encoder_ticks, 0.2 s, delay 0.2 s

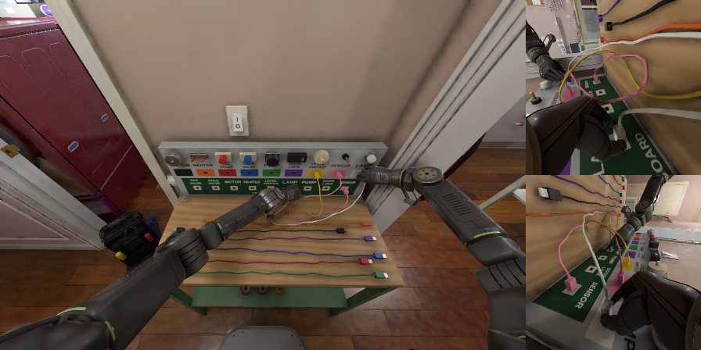R joints 36 55 -34 66 117 -50 -134, 626 -400 961, 79 -1 -61, 2 100 1, 8, tips 14 25 104, 13 54 105, 6 38 53, -9 36 47, -18 35 43. L joints 44 1 -65 58 24 -20 -48, 629 -120 863, 81 -1 -59, 1 100 -1, 9, tips 13 -24 104, 13 -55 105, 5 -36 59, -8 -34 52, -18 -33 47. Torso joints 789. Base. Head 0 45. Camera 135 -2 1462, 71 0 -71, 0 -100 0
2463,2678,1667,2797,3381,1484,526,8,14,25,104,13,54,105,6,38,53,-9,36,47,-18,35,43,2553,2056,1313,2705,2322,1815,1500,9,13,-24,104,13,-55,105,5,-36,59,-8,-34,52,-18,-33,47,789,0,0,2048,2048,2560

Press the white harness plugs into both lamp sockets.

2425,2725,1668,2865,3382,1484,566,10,14,24,104,13,55,105,6,38,54,-9,35,47,-18,34,44,2529,2081,1319,2789,2318,1739,1523,12,13,-22,104,12,-57,105,5,-36,61,-8,-34,54,-17,-32,50,789,0,0,2048,2049,2561
